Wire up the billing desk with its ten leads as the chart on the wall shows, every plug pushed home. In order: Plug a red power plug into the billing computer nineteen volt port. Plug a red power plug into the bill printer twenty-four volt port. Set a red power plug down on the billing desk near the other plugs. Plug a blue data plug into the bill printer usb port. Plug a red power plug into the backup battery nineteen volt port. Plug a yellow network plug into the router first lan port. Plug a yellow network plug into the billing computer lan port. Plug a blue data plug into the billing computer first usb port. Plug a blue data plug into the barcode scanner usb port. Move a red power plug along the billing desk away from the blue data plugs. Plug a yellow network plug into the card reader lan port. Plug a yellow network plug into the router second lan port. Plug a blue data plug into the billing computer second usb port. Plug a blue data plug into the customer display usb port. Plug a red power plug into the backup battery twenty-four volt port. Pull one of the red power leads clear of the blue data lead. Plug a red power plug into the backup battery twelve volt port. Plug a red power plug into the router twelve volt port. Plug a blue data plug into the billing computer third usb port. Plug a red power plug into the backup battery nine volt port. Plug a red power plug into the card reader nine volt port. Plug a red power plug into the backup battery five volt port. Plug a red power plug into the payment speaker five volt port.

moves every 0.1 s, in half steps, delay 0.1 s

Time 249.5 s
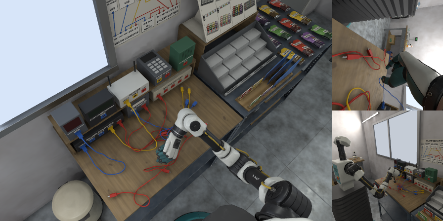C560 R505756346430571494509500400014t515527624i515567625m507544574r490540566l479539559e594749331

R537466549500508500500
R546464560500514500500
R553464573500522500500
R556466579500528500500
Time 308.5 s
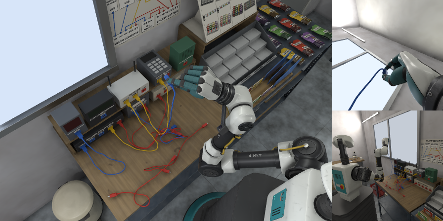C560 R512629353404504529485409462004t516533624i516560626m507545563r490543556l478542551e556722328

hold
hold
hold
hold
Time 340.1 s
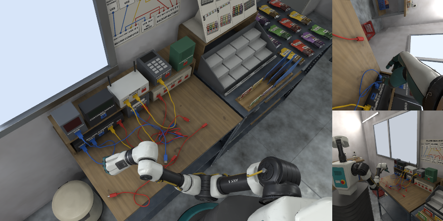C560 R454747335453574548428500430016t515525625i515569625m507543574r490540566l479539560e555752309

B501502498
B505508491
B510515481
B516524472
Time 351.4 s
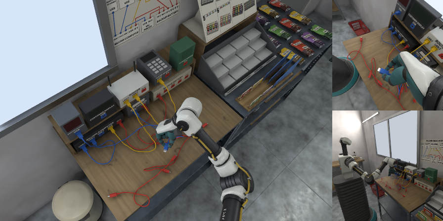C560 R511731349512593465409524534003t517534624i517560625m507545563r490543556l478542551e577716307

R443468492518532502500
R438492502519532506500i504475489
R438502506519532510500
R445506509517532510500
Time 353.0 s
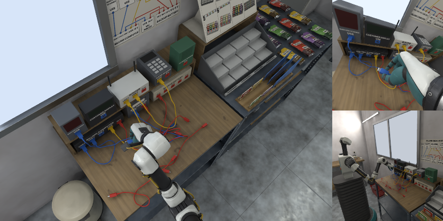C560 R477730353468595497476495597003t517534624i516560625m507545563r490543556l478542551e528748289

R471504511491538507500t501519493i503481493
R471504513490538505500t500511497i502488496m500501499
R471502515492536503500i502489496
R472502517492538501500t500512496i502487495
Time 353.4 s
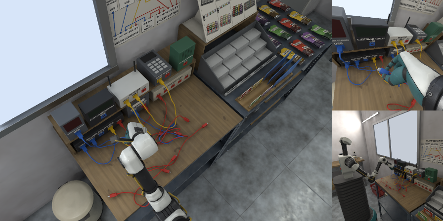C560 R470732356462593500506502600004t517533624i516560625m507545562r490543556l478542551e511745283

R470504519492538501500t501513496
R470502521494538499500i502488496
R470502523494538497500t501512496i502489496
R470500525496538496500
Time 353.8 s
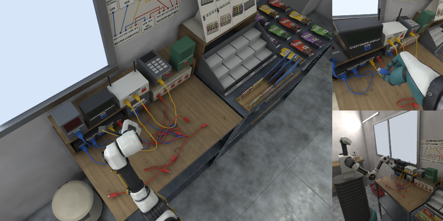C560 R464733361463593505532508594005t517533624i516560625m507546562r490543556l478542551e500740283

R471502529499538494500
R469502531501538494500
R467502531504538496500
R469500529506534495500
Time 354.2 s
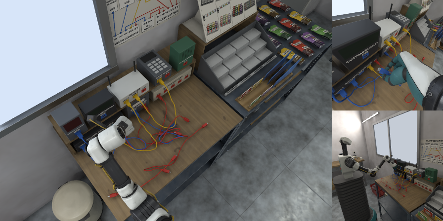C560 R458734367468594512554508584005t517533624i516560625m507546562r490543556l478542551e493734284

R471502527508530497500
R476500522510524499500
R480500520510520499500
R483500514506514499500t500511497
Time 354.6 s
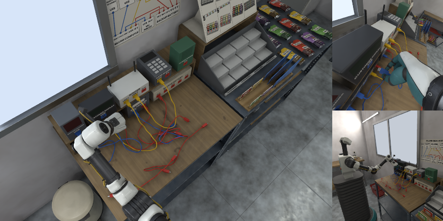C560 R452735374474594524572502570005t517533624i516560625m507546562r490543556l478542551e487725286

R487498509504508500500
R494498505504504500500
R496496500
R498496498502502502500
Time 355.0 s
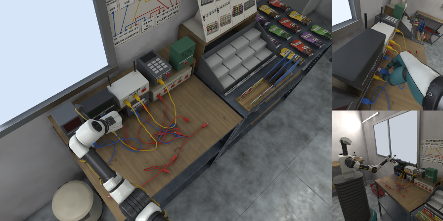C560 R450736377476593528576500565005t517533624i516560625m507546562r490543556l478542551e486723287

hold
hold
hold
hold
R494498503497500494500
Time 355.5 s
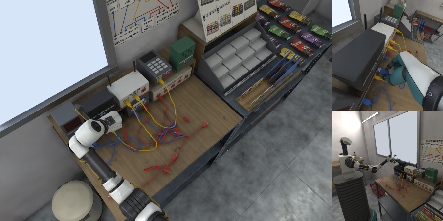C560 R450736377476593529576500565005t517533624i516560625m507546562r490543556l478542551e486723287

R489498507495500488500
R487496507
R490494505
R494496505500500500500
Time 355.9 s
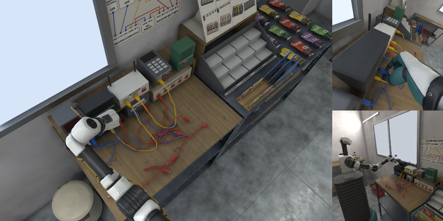C560 R447736379481595526576498565005t517533624i516560625m507546562r490543556l478542551e484717289

R497496506
hold
hold
Rt502515495i502486495m499499501
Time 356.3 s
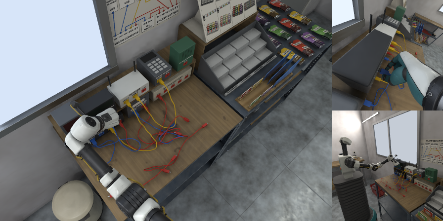C560 R447736380481595526576498565005t515533624i516560625m507546562r490543556l478542551e484716289

Rt503517494i503484494
R498496498t503520493i503481493
Rt503522492i504479491
Rt503524491i504476490
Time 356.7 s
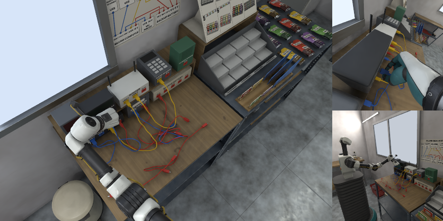C560 R447736380481595526576498565004t515534624i516560625m506545563r490543556l478542551e484716290

Rt504525490i505475489
hold
hold
hold
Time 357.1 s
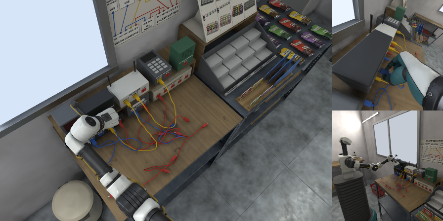C560 R447736380481595526576498565003t515534624i516560625m506545563r490543556l478542551e484715290

R496496498498510502500t505529487i506471486
R492496501496520502500t506533484i507468483
R488496501498516502500i507467483
R486498503t507533484
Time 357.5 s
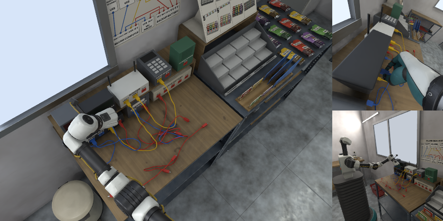C560 R446736380482595526582499557003t514535624i516560625m506545563r490543556l478542551e482710291

R484500504
R482498504500500500500
R484498502
R486498501
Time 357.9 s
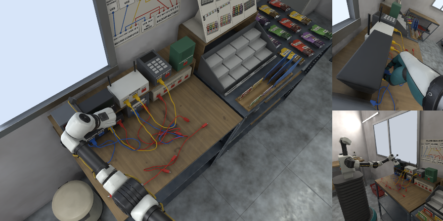C560 R445736381483595526582499557002t515536624i515561625m506545563r490543556l478542551e481707292

hold
R492500503
R498498502t508530485
R504498500
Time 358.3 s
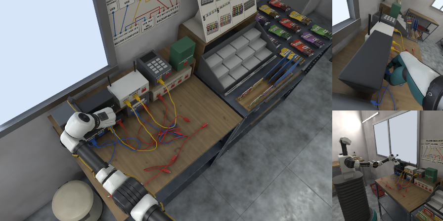C560 R445736381483595526582499557002t514536623i515561625m506545563r490543556l478542551e481706292

R508498497t508531485i508465481
R508496495
hold
R506496495
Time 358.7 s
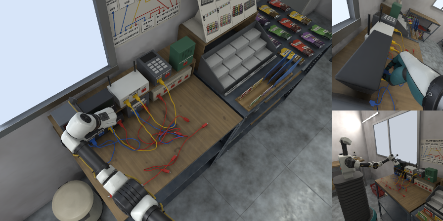C560 R446736381482595526582499557003t516535624i516560625m506545563r490543556l478542551e482709291

Rt506533484i507467482
hold
R504496496
Rt503518494i503482493
Rt499500500i499500500
Rt500498500i500502500
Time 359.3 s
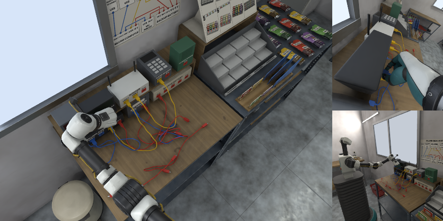C560 R446736380482595526582500558003t517534624i516560625m506545563r490543556l478542551e482710291

Rt500497500i499504500
Rt500492500i500508500m500500502r500499502l500499501
Rt499492499i499509500m500497504r501497503l501497503
Rt499495500i500504500m500499507r500498506l500499504
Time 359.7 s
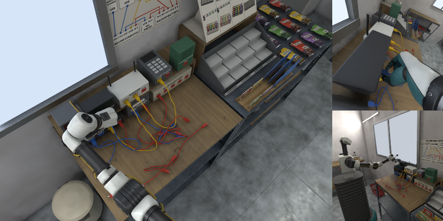C560 R447736380482595526582499557010t516530625i515564625m506545563r490543556l478542551e482710291

Rm500500504r500499504l500499503
R505490489m500500503r500500503l500500506
R516478476m500500502r500500502
R530472461r500500502
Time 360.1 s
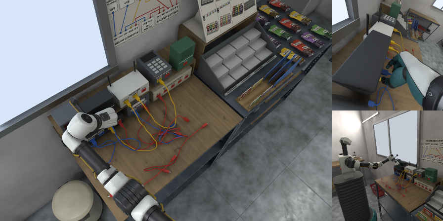C560 R447735380482595526582499557017t515524625i515569625m506543569r490540562l478539557e483712290

R541468448m500500502r500500502
R545474443m500500502r500500502
R541478448m500500502r500500502
R534486456m500500502r500500502
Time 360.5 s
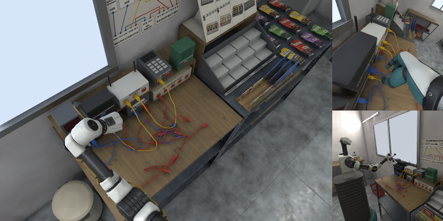C560 R454730371482595527582500557016t515524625i515569625m506543571r490540564l478540559e484721286

R527488465
R518492476m500501502
hold
hold
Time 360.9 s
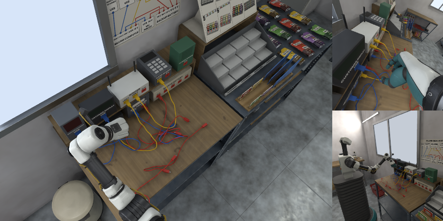C560 R460728364482595526582500557017t515524625i515569625m506543573r490540566l478540559e486727282

hold
B500499500
B498495502
B497489504
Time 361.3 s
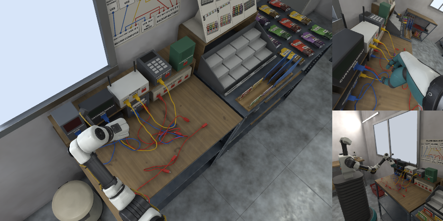C560 R460728364483595526582499557017t515524625i515569625m506543574r490540566l478540559e486727282

R504496498 B495483506
B493477507
B492472509
B491467510
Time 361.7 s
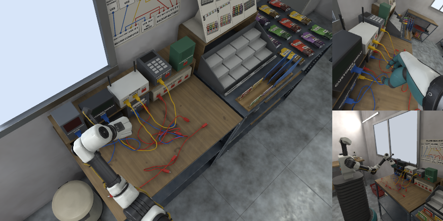C560 R465728367482595526581499559017t515524625i515569625m506543574r490540566l478540559e494727286

B489463512
B488459513
B488455514
B487452516
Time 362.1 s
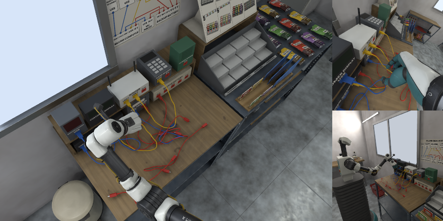C560 R474728373481595525579499562017t515524625i515569625m506543574r490540566l478540559e507727293

B486450517
B485449516
B485447517
B485447517
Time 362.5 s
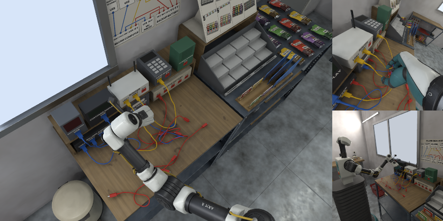C560 R486728381480595524576499565017t515524625i515569625m506543574r490540566l478540559e522727303

B485448517
B486450516
B487450516
B487453515
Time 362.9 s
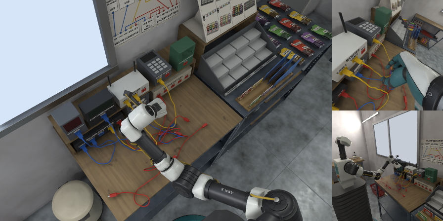C560 R498728389479595523572499569017t515524625i515569625m506543574r490540566l478540559e538727313

B488457514
B489461513
B490465511
B491470510
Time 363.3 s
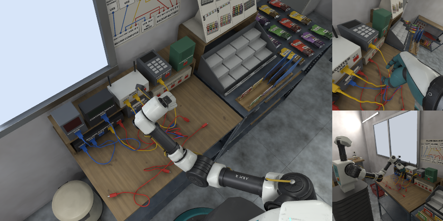C560 R507728397478595522569500572017t515524625i515569625m506543574r490540566l478540559e549727322

B492474508
B494480506
B496486505
B498492503
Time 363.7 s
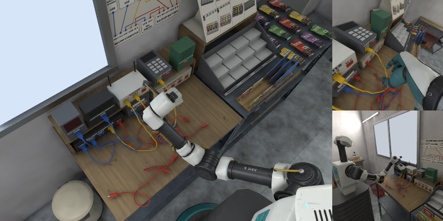C560 R513728402477595522568500573017t515524625i515569625m506543574r490540566l478540559e555727327

hold
hold
hold
hold
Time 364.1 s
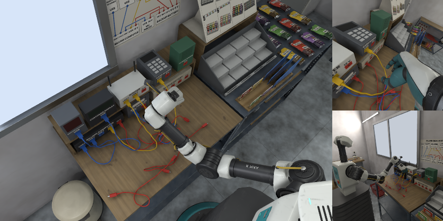C560 R513728402477595522568499574017t515524625i515569625m506543574r490540566l478540559e556727327

hold
R516510498t500503500i500499500
R528526499498500498500t500511498i501492498m500500499r500500499l501500499
R540542500495498494500t500505499i500497499m500501500r499500500l501499500
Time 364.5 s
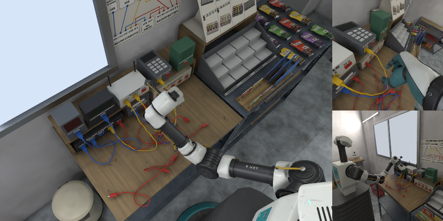C560 R515730402477595522568499574015t515526625i515568625m506543574r490540566l478540559e558730327

R549548503493498491500t501512497i501489498m500500498r500500498l501500499
R559560504489498489500t500499500i500502501m500500501r500500501l500500501
R563566506489498487500t500505499i500495499m500500499r500500499l500500499
R565570506486496485500t499492502i499506502m500500502r500500501l500500501
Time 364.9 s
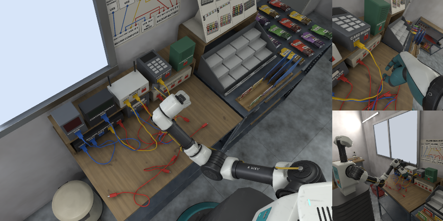C560 R526742403483597515567500575004t516534623i516562624m506543573r490540565l479539559e566738329

R561566504486496485500m500500501r500500501
R551560503486496485500
R541558504486496483500
R528550501486496483500
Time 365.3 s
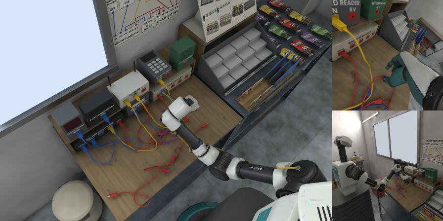C560 R537756405493600506564500577012t515528624i515566626m506543574r490540566l479539559e575744331

R516540500489498487500
R508530499493498493500
R504520500
R502512498
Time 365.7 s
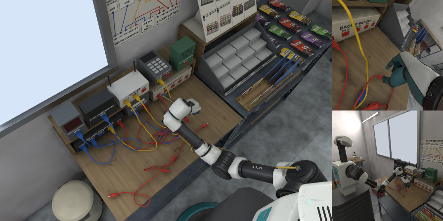C560 R541764405501600499563500578013t515527624i515566626m506543574r490540566l479539560e576744332

R500506496
hold
R500498498
hold
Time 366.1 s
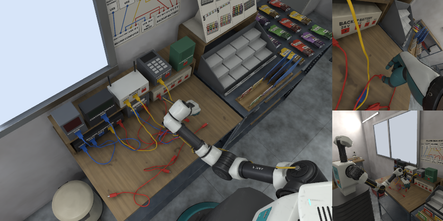C560 R541766405501600499563500578013t515527624i515566626m506544574r490540566l479539560e577745331

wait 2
R502492496500494500500
R501486494500486500500
R499486492500480500500
R499488492500474500500
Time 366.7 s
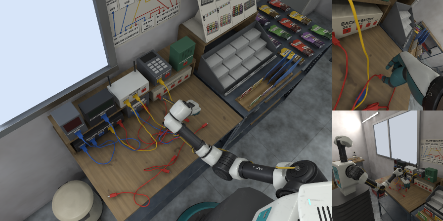C560 R541765405501600499559500580013t515527624i515566626m506543574r490540566l479539560e577746331

R499492492500472498500
R499492494500474500500
R499494494500478500500
R501494494500480500500
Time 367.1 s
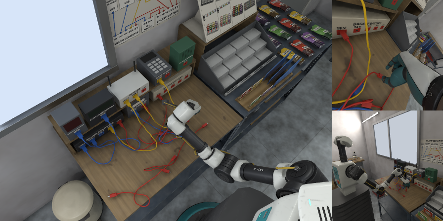C560 R541764404502600499542500591013t515527624i515566626m506543574r490540566l479539560e580749328

R499496494500486500500
R499496494500490500500
R499498494
R500498496502496500500
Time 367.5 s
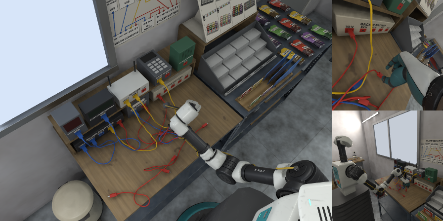C560 R541764403502600499533500594013t515527624i515566626m506543574r490540566l479539560e582750328

hold
R502496498500500500500
hold
hold
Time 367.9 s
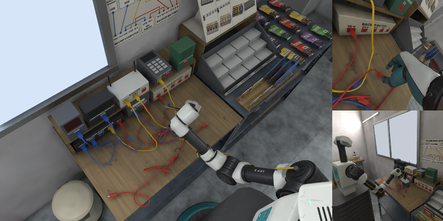C560 R541764403502600499532500595013t515527624i515566626m506543574r490540566l479539560e582750327

R500496496
hold
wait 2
R500506498500494500500
R498518498500490502500
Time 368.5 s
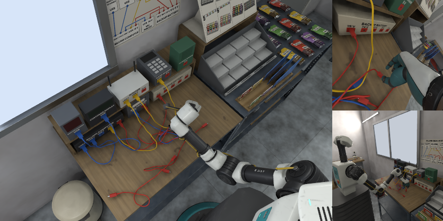C560 R541764403502600499532500595013t515527624i515566626m506543574r490540566l479539560e582750327

R500526498502488502500
R500528498502492500500
R500526496500496500500
R500522496
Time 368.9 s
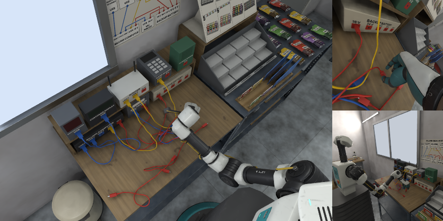C560 R540770403502600500525500597013t515527624i515566626m506543574r490540566l479539560e585752325

R500518498
R502512498
hold
hold
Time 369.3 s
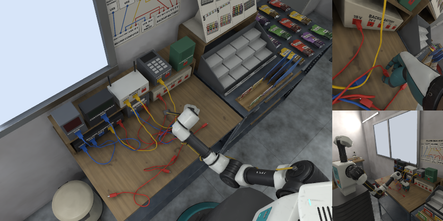C560 R540774403502600499525500597013t515527624i515566626m506543574r490540566l479539560e586753325

R500496498
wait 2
Rt500506500i500494500
hold
Ri500493500
Rt500505500i501493500
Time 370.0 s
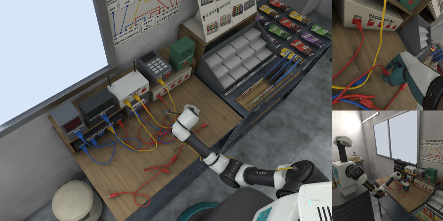C560 R540774403501600499525500597006t515532625i515561626m506543574r490540566l479539560e586753325

Rt500505500i501493500
Rt500505499i501494498
Rt501515495i502485494m500500497r500500498l500500498
Rt503524489i505477488r500500497
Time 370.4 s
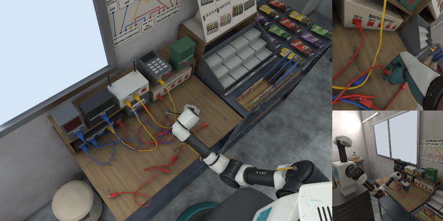C560 R540774403501600499525500597002t515533625i516557626m506544574r490540566l479539559e586753325

Rt503527488i505475488m500500497l501500497
Rt503528488i505474488m500500497r500500497
Rm500500497r500500497l501501498
Rm500500497l501500498
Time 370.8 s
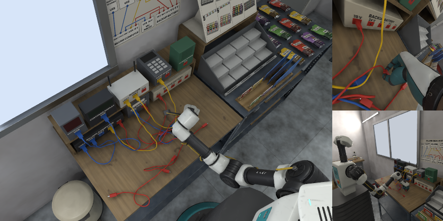C560 R540774403501600499525500597001t515535624i516556625m506544570r490540563l479539556e586753325

Rm500500497r500500497l500500498
R500496498500498500500
R502494500498494500500m500500497r500501497l500500498
R502490502496488498500
R502484502494480499500m500500497r500501498l500501498
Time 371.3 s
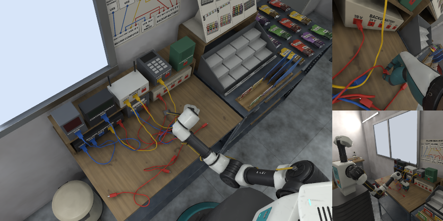C560 R540774403501600499524501597001t515534624i516556625m507544567r490540559l479540554e586753325

R500478502492474501500
R500474500492468501500
R500470500492466501500m500501498r499501499l500501499
R502472500492464499500
